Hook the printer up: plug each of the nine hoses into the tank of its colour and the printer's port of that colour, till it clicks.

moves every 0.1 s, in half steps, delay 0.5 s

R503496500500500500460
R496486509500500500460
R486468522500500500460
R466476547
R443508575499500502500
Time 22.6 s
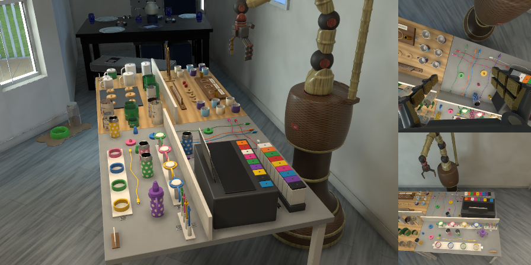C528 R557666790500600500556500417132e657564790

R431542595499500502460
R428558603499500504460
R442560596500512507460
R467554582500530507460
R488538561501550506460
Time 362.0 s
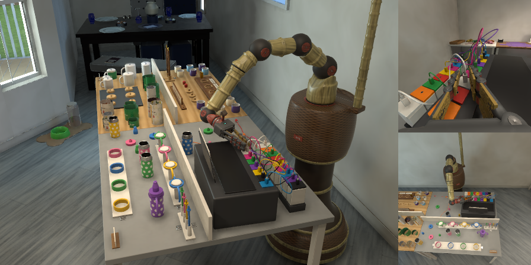C528 R552727646561519423422500438024e577637724

R497378510518498516500
R502386504528498523500
R504396501537500527500
R506404502540498529500
R511408508541492532500
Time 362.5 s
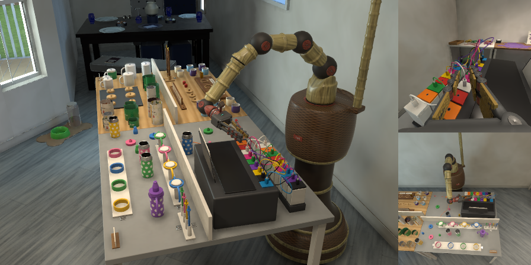C528 R548712650559522422421499439028e581624729

R517412517540486534500
R526416529540476537500
R535424540539464538500
R545444547536454539500
R547462551532448538500
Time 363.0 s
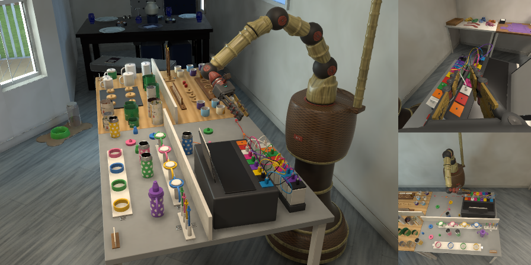C528 R549686652551557436422499437028e600596731

R548478552526446539500
R549486555522444541500
R553496556518444540500
R552502558514442542500
R552512558511442543500
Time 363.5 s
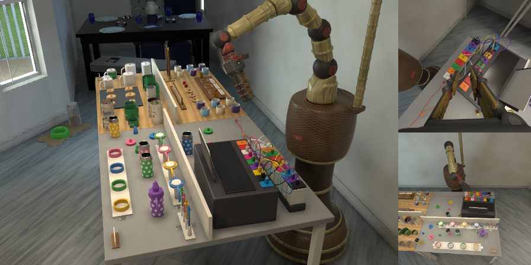C528 R557670661539588473445498416028e620581730

R551514559505444544500
R551524562501442540500
R549532562496438532500
R545546560496436522500
R538558557496434512500
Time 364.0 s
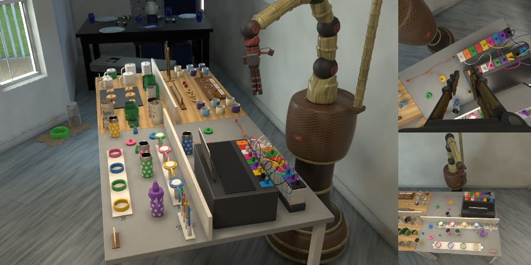C528 R571670676505600499497499400028e644570738

R530572547498430506500
R525580538499430502500
R517584527501430498500
R510586520503430500500
R503590512503428500500
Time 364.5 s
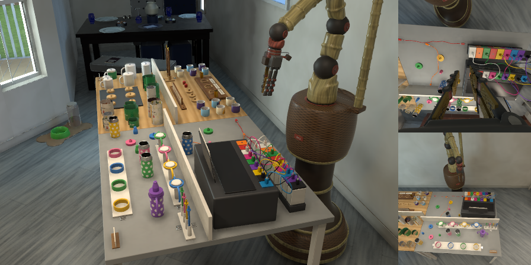C528 R581680690484598492545500411028e666567754

R501590508500428500500
R499590504500430500500
R499592504500430500500
R498604503500432500500
R498618503499438502500
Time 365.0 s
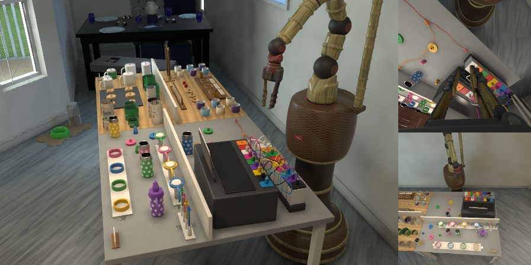C528 R585702696491598485589501454028e660570751

R499628502499456502500
R500630503499474502500
R502622501
R500610503
R500588503
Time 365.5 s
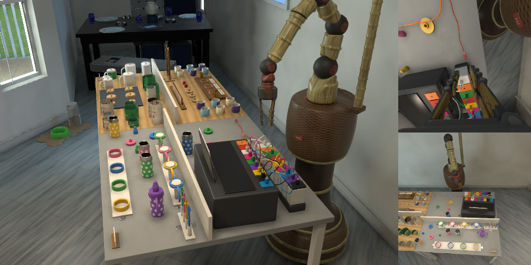C528 R584733696503599483599500517028e640580741

R500568503
R500536500
R502512501
hold
hold
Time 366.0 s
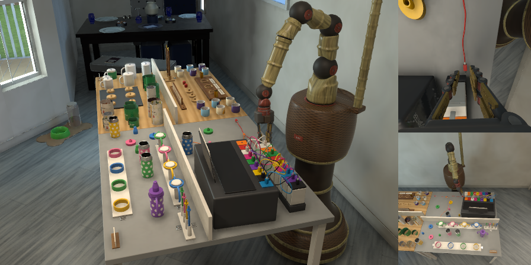C528 R584760696504599483597500524029e622598731

hold
hold
hold
R499498502
hold
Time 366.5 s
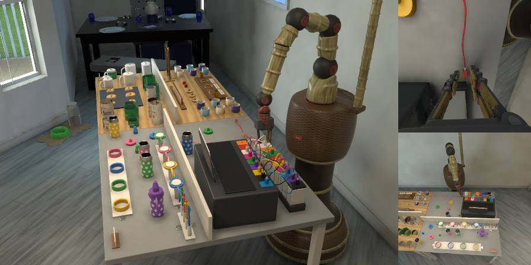C528 R584765696503598483597501523028e620602730

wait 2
R503498502500496500500
R505502504501494498500
R505506504501494498500
R503508502
R502508501500498500500
R500508503
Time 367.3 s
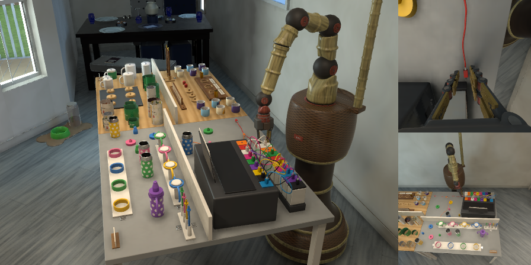C528 R583765696503598483597501523028e620602730

R500508503
R503508502
R502508501
R502508501
R499508502
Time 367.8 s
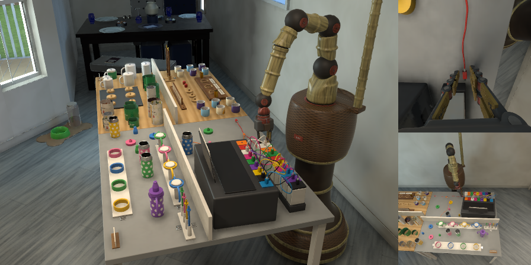C528 R584768696505599484596500527028e618604729

R500508503
R502508501
R502498501
hold
hold
